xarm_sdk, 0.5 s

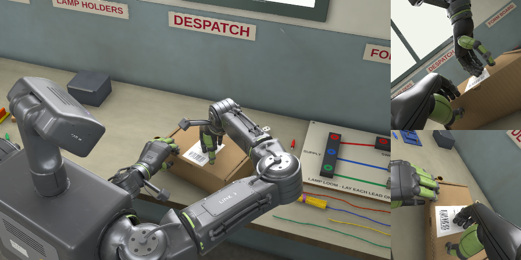R 530 -33 102, -10 -10 -99, 65 75 -14, 45, tips 15 17 125, 21 77 126, 4 78 125, -12 77 122, -27 79 109. L 478 62 79, 72 8 -69, -69 -6 -73, 23, tips 15 -28 125, 21 -66 126, 4 -67 125, -12 -65 122, -27 -68 109. Base. Camera -381 -629 1114, 62 44 -64, 57 -82 0
right.set_servo_cartesian([529.8, -33.3, 102.5, -171.9, -0.4, 138.9])
right.set_gripper_position(398)
right.move_thumb(15.0, 17.4, 124.5)
right.move_index(20.6, 76.6, 125.5)
right.move_middle(4.1, 77.9, 125.2)
right.move_ring(-12.5, 77.0, 121.5)
right.move_little(-27.4, 79.4, 109.4)
left.set_servo_cartesian([478.2, 62.1, 78.6, -133.4, 0.9, -84.3])
left.set_gripper_position(207)
left.move_thumb(14.8, -27.9, 124.5)
left.move_index(21.1, -65.5, 125.6)
left.move_middle(4.1, -67.0, 125.4)
left.move_ring(-12.2, -65.5, 121.5)
left.move_little(-27.4, -68.1, 109.4)
base.move(0.0, 0.0, 0.0)

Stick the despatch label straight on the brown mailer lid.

right.set_servo_cartesian([502.3, -11.8, 98.7, -171.1, -0.7, 139.0])
right.set_gripper_position(390)
right.move_thumb(15.2, 17.1, 124.4)
right.move_index(21.1, 76.0, 125.6)
right.move_middle(4.6, 76.8, 125.8)
right.move_ring(-12.5, 76.8, 121.5)
left.set_servo_cartesian([479.0, 60.7, 74.9, -134.0, 1.0, -84.5])
left.set_gripper_position(195)
left.move_thumb(14.3, -28.7, 124.6)
left.move_index(21.6, -65.4, 125.6)
left.move_middle(4.1, -63.5, 125.3)
left.move_little(-27.5, -68.2, 109.4)
base.move(0.1, 0.2, 0.0)
